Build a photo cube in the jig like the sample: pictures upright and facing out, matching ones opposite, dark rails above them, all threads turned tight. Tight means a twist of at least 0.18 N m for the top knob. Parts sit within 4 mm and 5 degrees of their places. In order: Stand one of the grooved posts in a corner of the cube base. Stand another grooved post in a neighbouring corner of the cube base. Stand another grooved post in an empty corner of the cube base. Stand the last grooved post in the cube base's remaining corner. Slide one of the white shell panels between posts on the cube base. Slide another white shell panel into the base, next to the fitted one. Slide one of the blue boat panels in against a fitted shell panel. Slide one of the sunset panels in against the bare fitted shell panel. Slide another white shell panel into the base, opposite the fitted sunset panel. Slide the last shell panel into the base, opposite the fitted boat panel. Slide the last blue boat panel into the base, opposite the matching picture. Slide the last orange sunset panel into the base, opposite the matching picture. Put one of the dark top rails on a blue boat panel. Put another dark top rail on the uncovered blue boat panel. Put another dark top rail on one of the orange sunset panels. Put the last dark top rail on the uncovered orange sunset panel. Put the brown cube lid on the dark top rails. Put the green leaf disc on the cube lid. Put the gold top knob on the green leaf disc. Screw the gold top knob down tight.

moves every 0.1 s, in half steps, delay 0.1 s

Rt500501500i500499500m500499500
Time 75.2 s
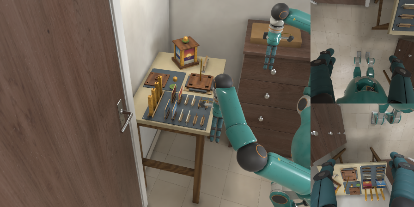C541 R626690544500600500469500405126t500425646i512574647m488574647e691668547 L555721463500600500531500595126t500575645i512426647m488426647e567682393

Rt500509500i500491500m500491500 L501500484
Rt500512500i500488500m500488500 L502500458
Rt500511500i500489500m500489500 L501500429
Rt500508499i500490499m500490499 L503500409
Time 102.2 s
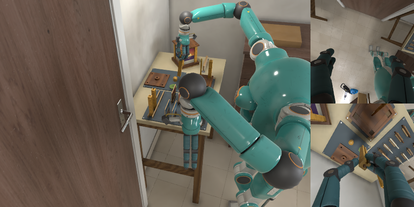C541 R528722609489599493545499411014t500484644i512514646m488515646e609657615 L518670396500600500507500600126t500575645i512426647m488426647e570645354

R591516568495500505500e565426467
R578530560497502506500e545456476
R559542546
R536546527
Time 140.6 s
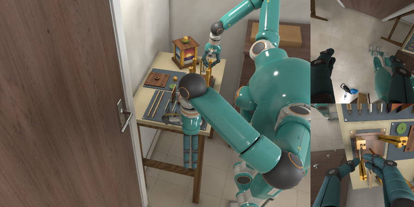C541 R567732601491599504405490530009t500486645i512511646m488513646e636635604 L518670396500600500507500600126t500575645i512426647m488426647e570645354

R501474453i500504501
R479490437t500498501
R455506424498500498500
R437520415
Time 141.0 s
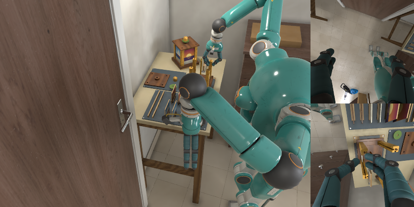C541 R566726591491599504405490530012t500485645i512514646m488515646e637635603 L518670396500600500507500600126t500575645i512426647m488426647e570645354

R427530413
R423538414498500500500
R427552423
R437574433498500498500e380608510 Le498500500
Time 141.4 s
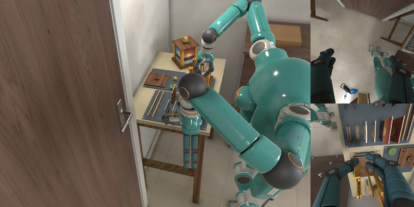C541 R551732573492600503405492530014t500484646i512515647m488515646e613652614 L518670396500600500507500600126t500575645i512426647m488426647e570645354

R451592448
R466602463
R483594481498500500500
R493574493
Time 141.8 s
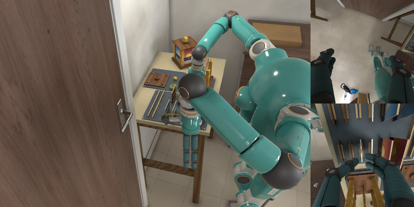C541 R540753561494600502405494530014t500484646i512515647m488515646e590677614 L518670396500600500507500600126t500575645i512426647m488426647e569645354

R498546498
R500522498
hold
hold
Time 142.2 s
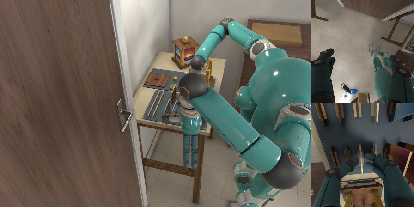C541 R540761560494600502405494530014t500484646i512515647m488515646e589681614 L518670396500600500507500600126t500575645i512426647m488426647e569645354

hold
hold
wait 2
R502514500
R504526501
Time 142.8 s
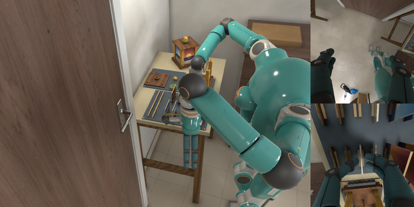C541 R540762560494600502405494530014t500484646i512515647m488515646e589681614 L518670396500600500507500600126t500575645i512426647m488426647e569645354

R502530500
R500526500
R500516502
hold
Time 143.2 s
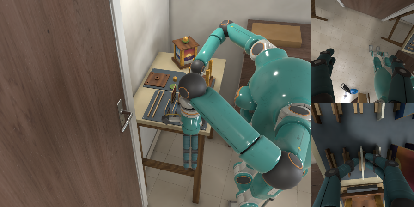C541 R540768560494600502405494530014t500484646i512515647m488515646e589684613 L518670396500600500507500600126t500575645i512426647m488426647e569645354

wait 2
Rt500506500i500495500m500496500
hold
Rt500506500i500495500
Rt500506500i500494500m500496500
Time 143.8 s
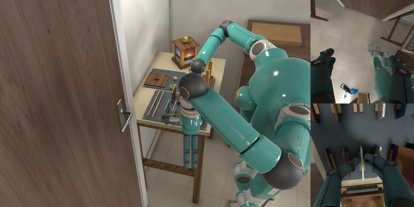C541 R540768560494600502405494530008t500488646i512512647m488513646e589684613 L518670396500600500507500600126t500575645i512426647m488426647e569645354

Rt500506500i500495500m500496500
Rt500501500i500497500m500496501
Rt500502499m500499500
Rt500507496i500494497m500497498
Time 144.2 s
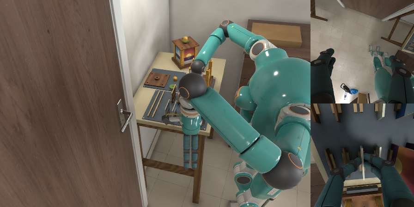C541 R540768560494600502405494530001t500491647i512509648m488510647e589684613 L518670396500600500507500600126t500575645i512426647m488426647e569645354

Rt500513494i500491496m500494496
Rt500515493i500488495m500491496
Rm500491496
hold
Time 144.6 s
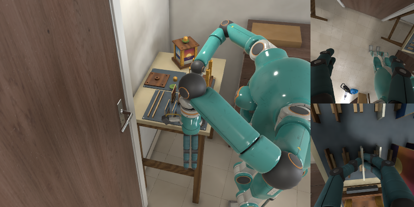C541 R540768560494600502405494530000t500492646i512508647m488509646e589684613 L518670396500600500507500600126t500575645i512426647m488426647e569645354

Ri500488495
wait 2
R500474500
R500446502500504500500
R502418511500526498500
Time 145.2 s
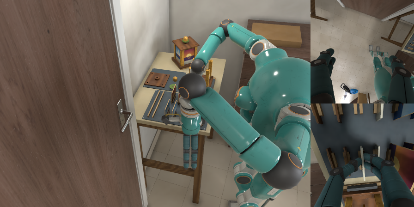C541 R540764560494600502405494530000t500493645i512508647m488509646e589683613 L518670396500600500507500600126t500575645i512426647m488426647e569645354

R506400520501550496500
R509400530501566496500
R509410538501574494500
R508420544503580494500
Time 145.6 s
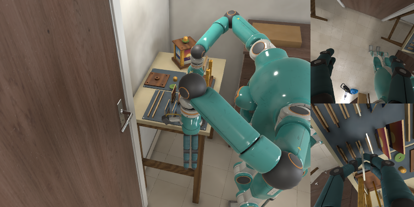C541 R542742567498600504428496569000t500493645i512508647m488509646e596668615 L518670396500600500507500600126t500575645i512426647m488426647e569645354

R508426546503580494500
R511434551505578497500
R512438557507578497500
R518448566507578497500
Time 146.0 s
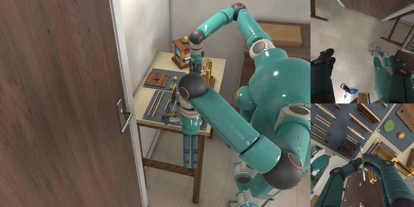C541 R543729576503600507471494596000t500493645i512508647m488509646e601661615 L518670396500600500507500600126t500575645i512426647m488426647e569645354

R520460575509572498500
R522486575508560500500
R520510569506548499500
R514530545504528499500
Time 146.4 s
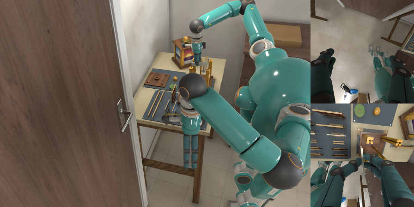C541 R548723592508599509520489597000t500493645i512508647m488509646e610653614 L518670396500600500507500600126t500575645i512426647m488426647e570645354

R506538522502512498500
R500528508
R500512502
hold
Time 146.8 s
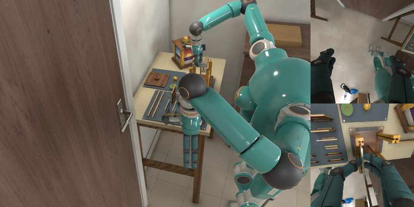C541 R549729597510599510529488595000t500493645i512508647m488509646e612653614 L518670396500600500507500600126t500575645i512426647m488426647e569645354

hold
R500500500
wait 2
R498502500
R498504500
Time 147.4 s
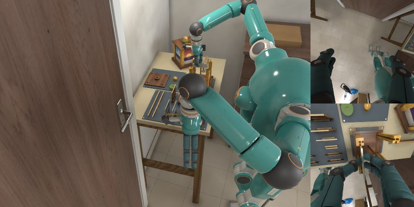C541 R549729596510599510529488595000t500493645i512508647m488509646e612653614 L518670396500600500507500600126t500575645i512426647m488426647e569645354

R498506500
R500504500
R500504500
R500506500
